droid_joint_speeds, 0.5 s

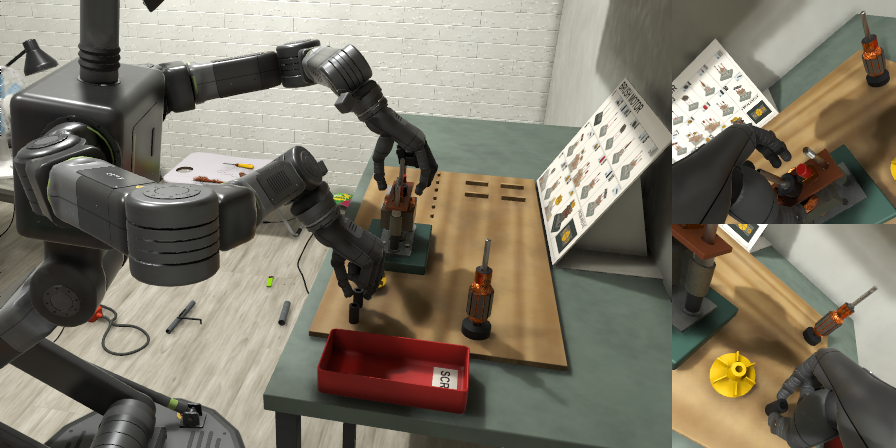R joints 109 50 -104 125 -126 79 -89, 487 -187 40, 0 0 -100, 98 -18 0, 7, tips 15 31 124, 16 61 125, 7 44 65, -10 42 58, -22 41 53. L joints 106 21 -83 96 63 -82 64, 563 4 146, 3 0 -100, -98 19 -3, 51, tips 15 -14 125, 24 -79 125, 6 -80 125, -10 -40 66, -22 -39 59. Torso joints 192. Base. Camera 452 -1085 601, 0 90 -44, 100 1 2

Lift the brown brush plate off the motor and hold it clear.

[0.11, 0.07, 0.07, 0.01, 0.15, 0.04, -0.12, 0.84, 0.001, -0.010, 0.000, -0.002, 0.013, 0.000, 0.000, -0.002, 0.014, 0.000, -0.001, 0.011, -0.001, -0.002, 0.006, -0.03, 0.01, -0.04, 0.01, -0.04, 0.04, 0.03, 0.56, 0.000, -0.001, 0.000, 0.000, 0.015, 0.000, 0.000, 0.012, -0.001, 0.000, 0.000, 0.000, 0.000, 0.000, 0.000, 0.002, 0.000, 0.000, 0.000]
